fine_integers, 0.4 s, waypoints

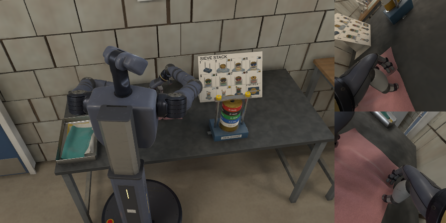R 584 -56 16, -1 2 -100, -22 97 3, 37, tips 15 10 124, 24 62 126, 7 62 125, -10 40 66, -21 39 59. L 393 -116 15, 0 -2 -100, -23 97 -2, 39, tips 15 -9 124, 24 -64 125, 6 -63 125, -10 -40 66, -22 -39 59. Base. Camera -934 -299 1324, 72 8 -69, 8 -100 -3
58412,-5572,1568,3529,-31167,-389,3694,1470,1022,12425,2362,6249,12575,659,6184,12526,-992,4007,6566,-2088,3908,5916,39337,-11569,1522,-3584,31204,-340,3902,1480,-948,12415,2396,-6402,12488,627,-6299,12529,-983,-4031,6641,-2169,-3891,5928,0,0,0

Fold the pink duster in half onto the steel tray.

58445,-5569,1458,3524,-31153,-414,2774,1473,1168,12424,2363,5469,12560,660,5346,12501,-987,4024,6631,-2062,3893,5956,39374,-11563,1383,-3599,31209,-376,3160,1472,-1074,12418,2397,-5890,12498,627,-5497,12533,-996,-4066,6607,-2151,-3891,5913,1,0,4
